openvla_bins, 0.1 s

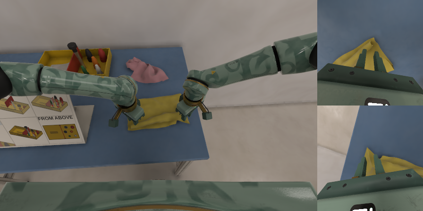R 120 46 625, -1 55 83, -75 54 -37, 22. L -109 62 613, 0 53 85, -78 -53 33, 22. Base. Head 0 57. Camera 594, 0 -54 -84

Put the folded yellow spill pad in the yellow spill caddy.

128 128 128 128 128 128 52 128 128 128 128 128 128 52 128 128 128 128 128
